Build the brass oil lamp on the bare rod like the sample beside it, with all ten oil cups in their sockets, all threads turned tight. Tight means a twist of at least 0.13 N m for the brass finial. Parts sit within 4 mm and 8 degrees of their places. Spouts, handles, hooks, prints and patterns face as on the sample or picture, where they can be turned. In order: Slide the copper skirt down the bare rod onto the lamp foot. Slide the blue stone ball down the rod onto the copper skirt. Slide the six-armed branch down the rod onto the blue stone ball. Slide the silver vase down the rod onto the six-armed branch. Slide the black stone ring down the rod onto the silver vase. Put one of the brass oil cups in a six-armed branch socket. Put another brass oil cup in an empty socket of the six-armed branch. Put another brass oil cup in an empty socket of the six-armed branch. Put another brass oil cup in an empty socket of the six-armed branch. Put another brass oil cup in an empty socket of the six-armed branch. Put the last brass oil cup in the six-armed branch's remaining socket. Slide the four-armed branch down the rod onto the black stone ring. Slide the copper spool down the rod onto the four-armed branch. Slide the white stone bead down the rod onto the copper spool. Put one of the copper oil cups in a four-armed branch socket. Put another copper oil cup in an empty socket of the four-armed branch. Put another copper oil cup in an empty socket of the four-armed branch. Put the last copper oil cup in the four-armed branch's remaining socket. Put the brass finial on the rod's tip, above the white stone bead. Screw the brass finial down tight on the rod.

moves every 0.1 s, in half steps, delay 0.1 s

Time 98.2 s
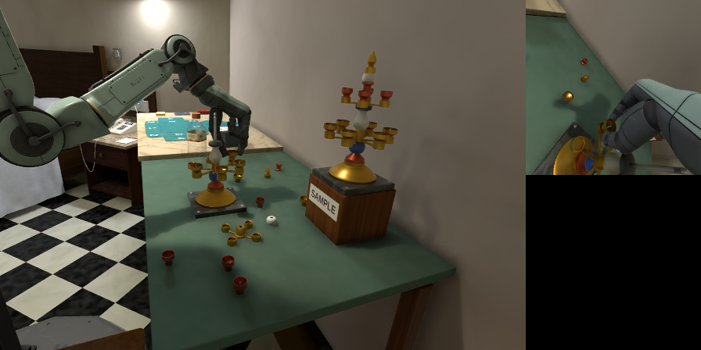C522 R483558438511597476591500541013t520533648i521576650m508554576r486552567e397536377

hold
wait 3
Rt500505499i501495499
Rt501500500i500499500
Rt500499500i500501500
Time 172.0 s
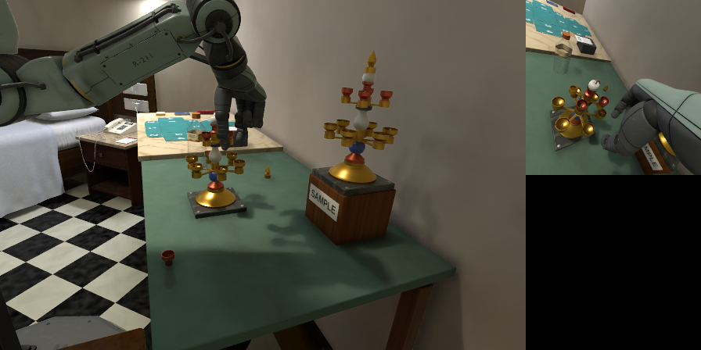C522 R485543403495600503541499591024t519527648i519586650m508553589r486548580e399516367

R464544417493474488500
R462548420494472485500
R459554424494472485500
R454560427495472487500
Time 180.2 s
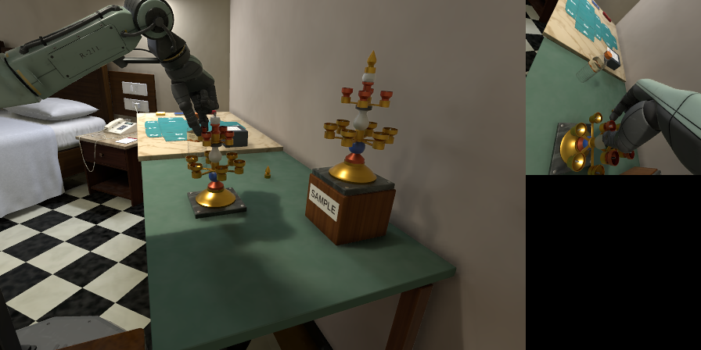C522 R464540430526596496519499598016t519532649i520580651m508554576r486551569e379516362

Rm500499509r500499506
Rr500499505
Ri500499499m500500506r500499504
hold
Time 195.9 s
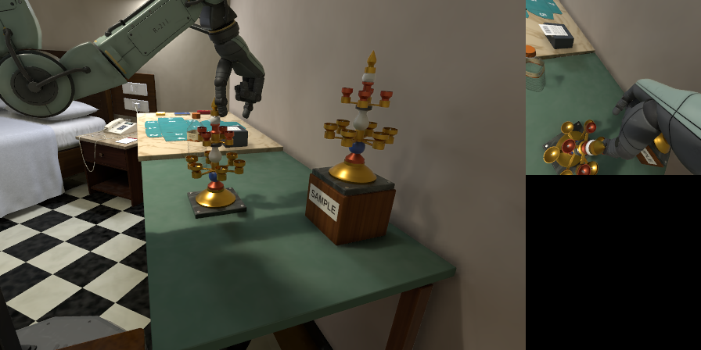C522 R483530432490599490570514570036t514519648i519596650m508553589r486548579e407514377

R482502497t504494501
R480500502t506496501
R481500507t507498501
R488500507t508501501
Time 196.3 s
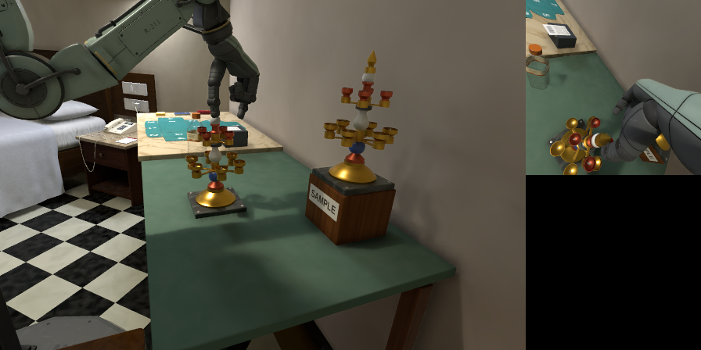C522 R480530431490599490570514570043t513512648i519596650m508553589r486548579e405515376

Rt508504501
R499500503t507507500
Rt506509500
R499500503t505510500
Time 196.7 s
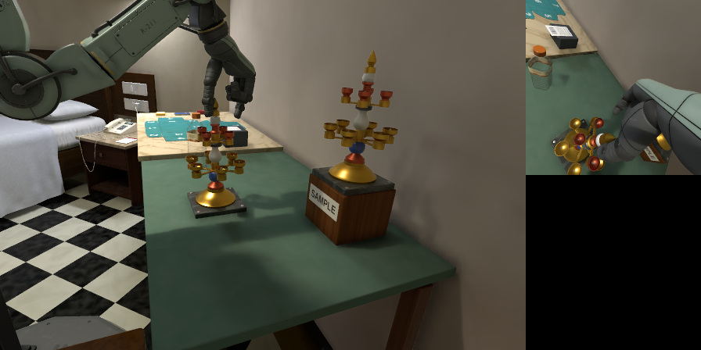C522 R479530431490599490570514570046t519509649i519596650m508553589r486548579e404515376

Rt504511500
Rt503512500
Rt502513499
Rt502514499
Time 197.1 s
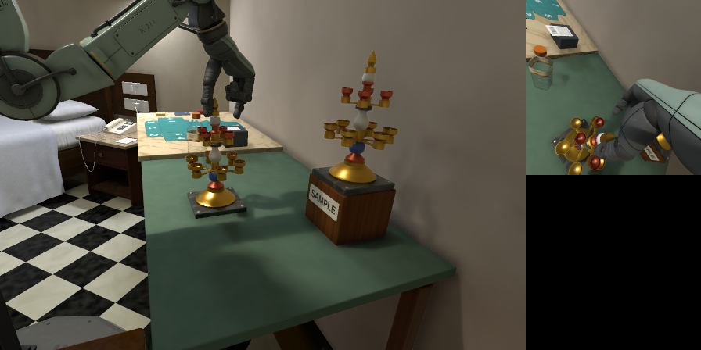C522 R478530431490599490570514570044t521511649i519596650m508553589r486548579e404515376

Rt503514499
R500500512t503515499
R498498520t503515499
R500498523t503516499
R506500522t501515499
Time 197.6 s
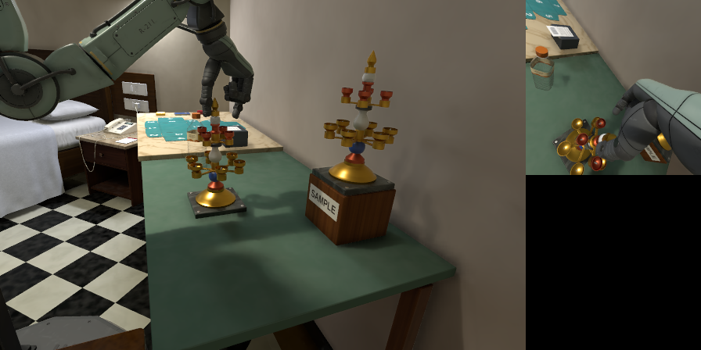C522 R477530433490599490570514570039t525516649i519596650m508553589r486548579e404515377

R513500518
R514500512t498503500
R514498508t497499500
R514500503t496494500
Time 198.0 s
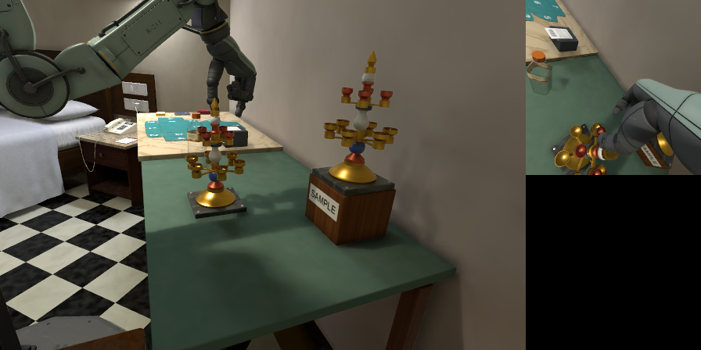C522 R480530437490599490570514570028t525527648i519596650m508553589r486548579e407514379

R515500498t496491500
R516500493t496491501
R515500486t495492501
R511500479t494492500
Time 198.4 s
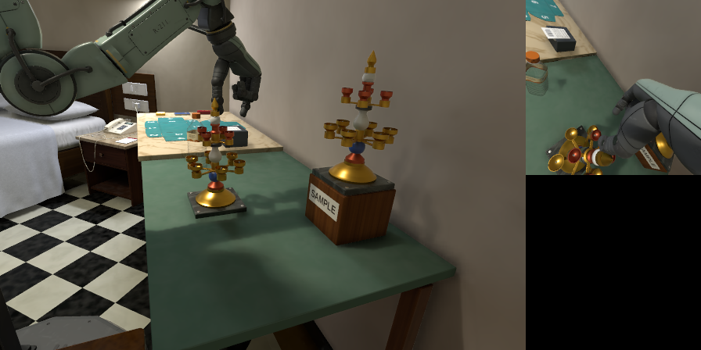C522 R482530437490599490570514570033t524522648i519596650m508553589r486548579e408514379

R505502476t493492500
R495504475t493490500
R487504478t495489500
R483504482t499489500
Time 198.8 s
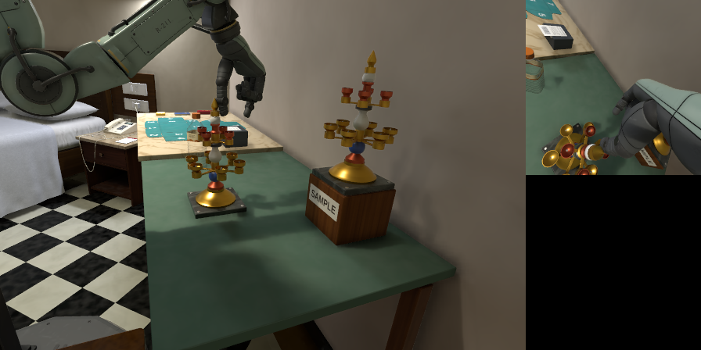C522 R484530433490599490570515570035t515520649i519596650m508553589r486548579e408514378

R480502491t502491500
R479500496t504494500
R480500502t505498500
R482500506t506501500
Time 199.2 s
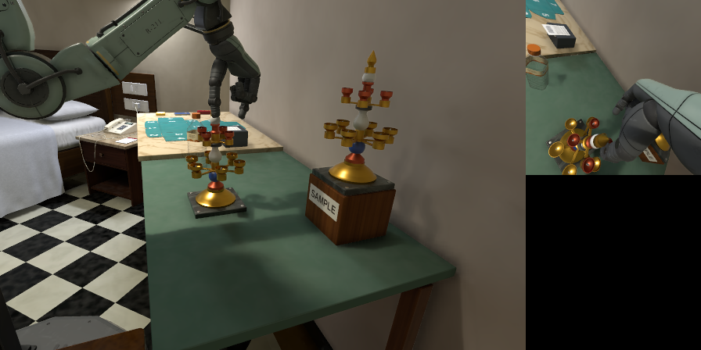C522 R480530431490599490570514570045t514510648i519596650m508553589r486548579e404515376

R490500506t506503500
Rt506505500
Rt505507500
Rt504508500
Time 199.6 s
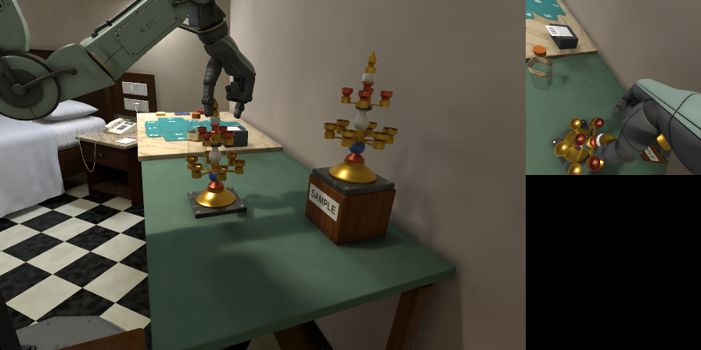C522 R479530431490599490570514570046t519509648i519596650m508553589r486548579e404515376

Rt503510500
Rt503511500
Rt503512500
R500500507t503513500
